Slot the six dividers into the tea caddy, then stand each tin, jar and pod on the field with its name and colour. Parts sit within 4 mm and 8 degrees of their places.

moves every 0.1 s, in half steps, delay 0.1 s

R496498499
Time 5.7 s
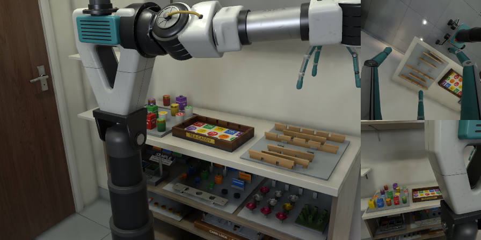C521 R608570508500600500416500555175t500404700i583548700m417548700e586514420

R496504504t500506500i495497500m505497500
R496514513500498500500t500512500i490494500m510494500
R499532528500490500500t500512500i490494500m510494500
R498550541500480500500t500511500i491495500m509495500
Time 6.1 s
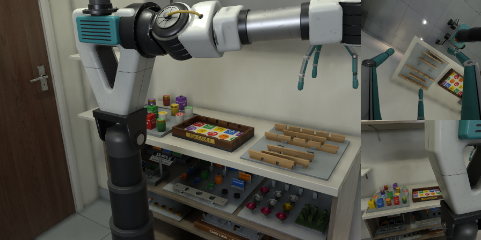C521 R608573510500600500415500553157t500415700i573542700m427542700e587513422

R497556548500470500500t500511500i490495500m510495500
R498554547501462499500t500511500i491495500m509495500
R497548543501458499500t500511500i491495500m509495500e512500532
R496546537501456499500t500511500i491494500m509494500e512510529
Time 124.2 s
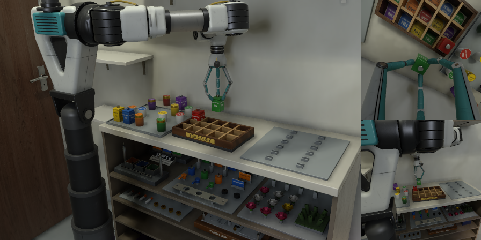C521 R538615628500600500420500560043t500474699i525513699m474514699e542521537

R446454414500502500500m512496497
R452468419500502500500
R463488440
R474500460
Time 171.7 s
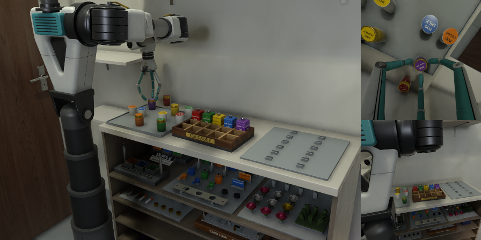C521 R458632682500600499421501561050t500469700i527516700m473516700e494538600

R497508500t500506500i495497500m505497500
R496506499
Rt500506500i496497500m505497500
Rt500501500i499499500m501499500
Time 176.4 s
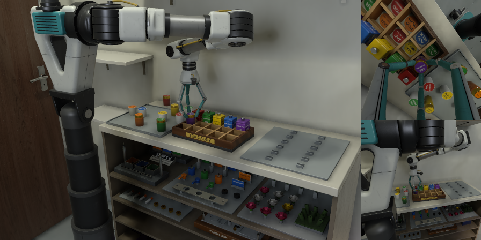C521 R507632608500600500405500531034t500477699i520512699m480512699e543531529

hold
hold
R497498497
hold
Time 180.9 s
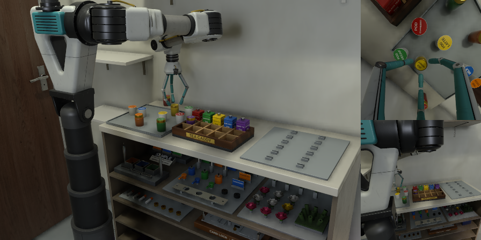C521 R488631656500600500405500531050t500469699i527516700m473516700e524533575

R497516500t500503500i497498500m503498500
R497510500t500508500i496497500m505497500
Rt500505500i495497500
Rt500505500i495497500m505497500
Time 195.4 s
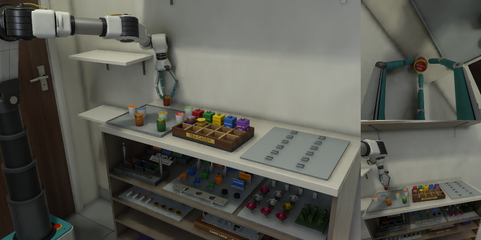C521 R476636702505600506401504514046t500471700i526515699m475515700e443536614

Rt500506500i496498500m505497500
Rt500501500i496498500m504498500
Rt500502500i499500500m501499500
Rt500507498i493496498m508495497
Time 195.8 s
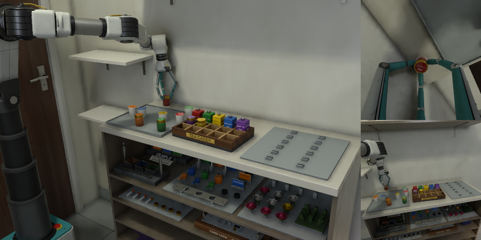C521 R476636702505600506401504514037t500476700i522513700m478513700e443536614

Rt500513496i486492495m515491495
R499496499
R497482497t500510497
R500468492
R510452471
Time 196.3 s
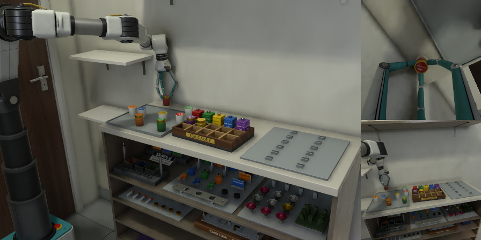C521 R476634702505600506401504514034t500478699i521513699m480512699e443535613

R524446443
R538448413t500511497i485491496m516490495e539464417
R549452394t500513496i483490494m518489493
R553458384500502500500t500514496i481488494m519488493
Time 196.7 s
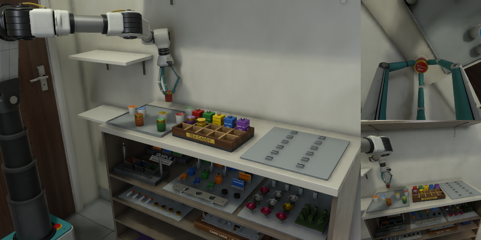C521 R482626689505600507401504514034t500478699i521513699m480512699e450529599

R554464379
R554464379499504501500
R554464379499504501500i481489493
R553462381500504500500e511484400
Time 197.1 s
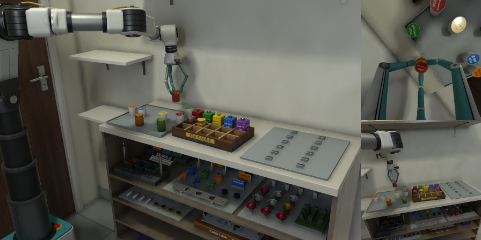C521 R493620667505600506401504516034t500478699i521512699m480512699e455526579

R553464381500504500500e506484403
R553464381e502484411
R556464381499504501500
R556464381
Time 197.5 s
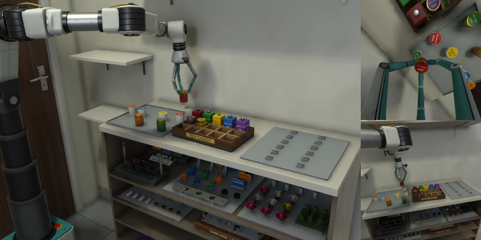C521 R503614646505600507402503518034t500478699i521512699m480512699e455523561

R554464379499504499500
R553464381499504499500
R553464381499504499500
R554462382500504500500
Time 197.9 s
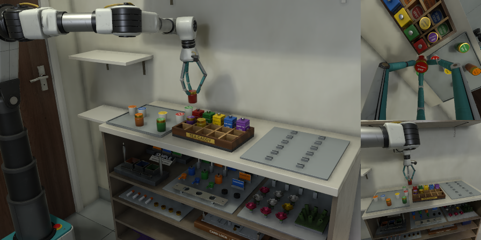C521 R513608625505600506402504521034t500478699i521512699m480512699e453522547

R556464381500504500500
R554464379
R551468382499502499500
R546480394
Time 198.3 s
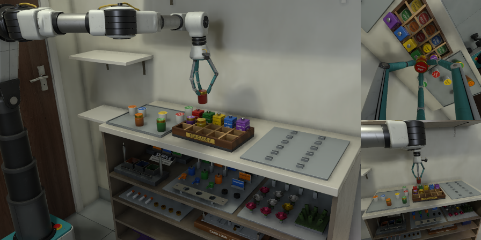C521 R523603603505600507403503522034t500478699i521512699m480512699e450522536

R539496411
R525520442
R512540468m520489493e503504505
R502544489e506502511
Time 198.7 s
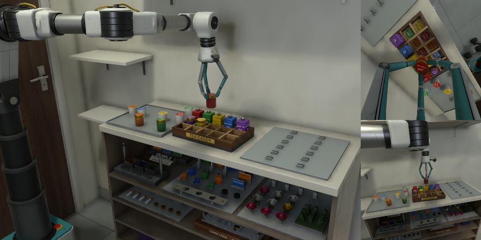C521 R529606591505600506403504523034t500478699i521512699m480512699e449523533

R497538497
R494524500
R494512500
hold
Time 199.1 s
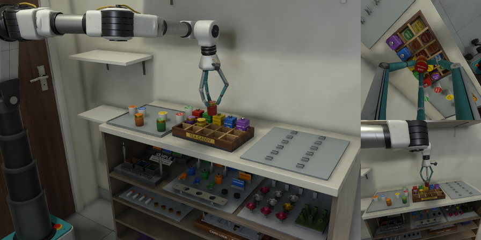C521 R530611591505600506403504523034t500478699i521512699m480512699e449523534

R496498499
hold
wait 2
R496510499
R497526500
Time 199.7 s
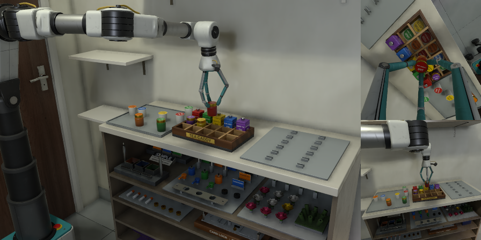C521 R530612591506600506403504523034t500478699i521512699m480512699e450523534

R497550500
R497566500501500501500
R496572499
R496564499
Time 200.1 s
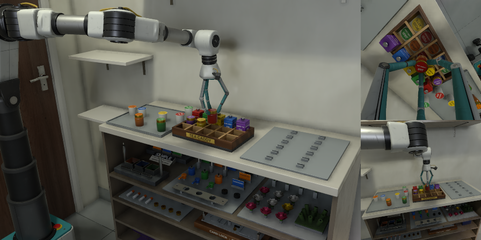C521 R530623591505600506403503523034t500478699i521512699m480512699e451525537

R496550499
R496540499
R494528500
R494516500
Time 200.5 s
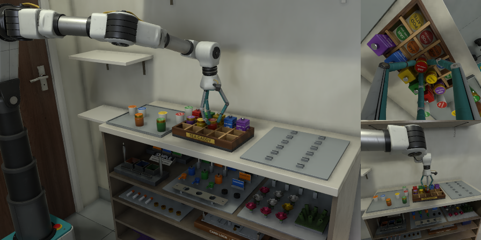C521 R530632591505600506403503522034t500478699i521512699m480512699e451528540

hold
R496498499
hold
hold
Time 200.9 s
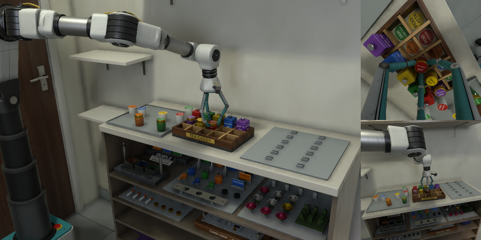C521 R530633591505600506403503523034t500478699i521512699m480512699e451528540

Rt500507498i490494497m510494497
Rt500499500i500500501m501500500
Ri501500500m499501500
Rt500499500i501501500m499501500
Rt500498500i502501500m499501500
Rt500498500i502501500m498501500
Rt500497500i503501500m498502500
Rt500497500i501501500m498501500
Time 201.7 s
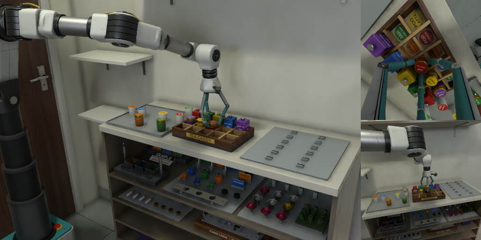C521 R530633591505600506403503523043t500473699i525514699m476515700e451528540

hold
Rm499500500
R494490500t500499500
R494476500m499500500
R493458499
R489442501
